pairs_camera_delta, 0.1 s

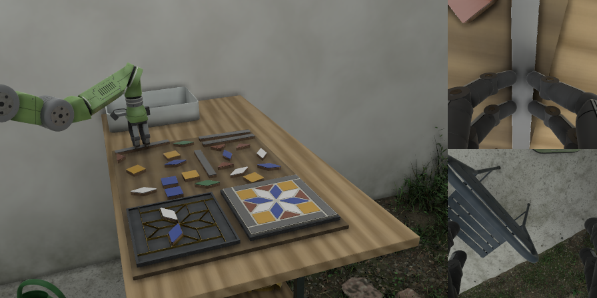R -461 291 609, 5 91 41, 35 -40 85, 126, tips 18 -74 147, 18 74 147, -18 74 147, -18 -74 147. L -306 -21 1532, 5 91 41, -42 -35 83, 9, tips 18 12 145, 18 -14 145, -18 -14 145, -18 14 146. Base. Camera 630, -5 -91 -41

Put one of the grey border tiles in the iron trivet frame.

R: position x=+0 y=+0 z=+0 rotation rx=+0.0 ry=+0.0 rz=-0.1 | L: position x=+0 y=-16 z=-8 rotation rx=-0.1 ry=+0.0 rz=+0.0 grip=-9 thumb thumb_x=+0 thumb_y=-6 thumb_z=-3 index index_x=+0 index_y=+12 index_z=-5 middle middle_x=+0 middle_y=+12 middle_z=-5 ring ring_x=+0 ring_y=-13 ring_z=-6 | base forward=+0 left=+0 turn_left=+0.0
